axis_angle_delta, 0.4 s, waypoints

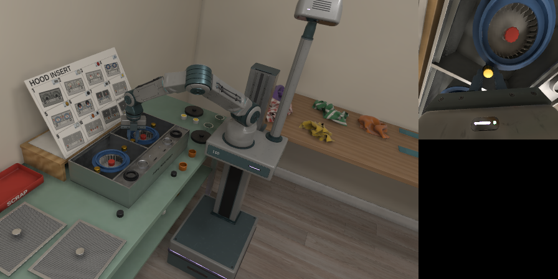R 323 -441 939, 0 0 -100, -62 79 0, 24. Base. Camera 1362 277 1834, -79 -26 -56, -41 90 16

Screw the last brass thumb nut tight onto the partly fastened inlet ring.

position: 0.1 0.2 -0.2; rotation: 0.01 0.00 -1.00 50.6; gripper: 0.0
base: 0.0 0.0 0.0
